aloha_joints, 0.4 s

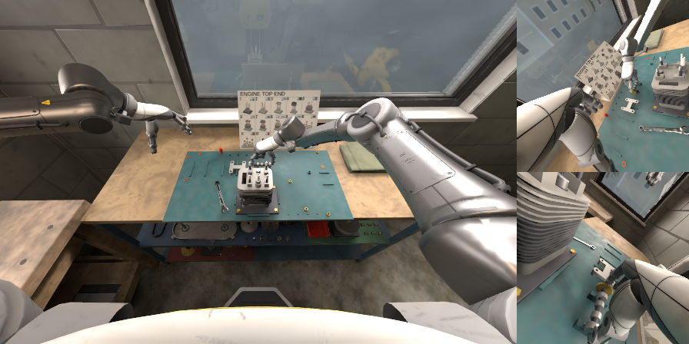R joints 83 25 -128 52 10 41 71, 707 -18 47, 0 7 -100, -1 100 7, 57, tips 10 1 134, 16 100 135, 7 47 71, -11 45 63. L joints 74 89 -76 130 77 -44 30, 581 287 297, 0 0 -100, -81 58 0, 104, tips 8 13 132, 25 -115 134, 7 -115 134, -11 -116 130. Torso joints 826. Base. Head 0 50. Camera 134 2 670, 64 0 -77, 0 -100 0
[1.294, 1.550, -1.329, 2.261, 1.341, -0.767, 0.524, 1.00, 0.008, 0.013, 0.132, 0.025, -0.115, 0.134, 0.007, -0.115, 0.134, -0.011, -0.116, 0.130, 1.442, 0.444, -2.240, 0.913, 0.173, 0.724, 1.236, 0.55, 0.010, 0.001, 0.134, 0.016, 0.100, 0.135, 0.007, 0.047, 0.071, -0.011, 0.045, 0.063, 0.826, 0.000, 0.000, 0.000, -0.002, 0.873]

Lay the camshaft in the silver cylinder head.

[1.294, 1.552, -1.329, 2.264, 1.340, -0.767, 0.525, 1.00, 0.008, 0.013, 0.132, 0.025, -0.115, 0.134, 0.007, -0.115, 0.134, -0.011, -0.116, 0.130, 1.595, 0.580, -2.216, 1.205, 0.112, 0.623, 1.319, 0.41, 0.011, 0.025, 0.134, 0.017, 0.076, 0.135, 0.007, 0.048, 0.067, -0.012, 0.047, 0.060, 0.826, 0.000, 0.000, 0.000, -0.001, 0.873]
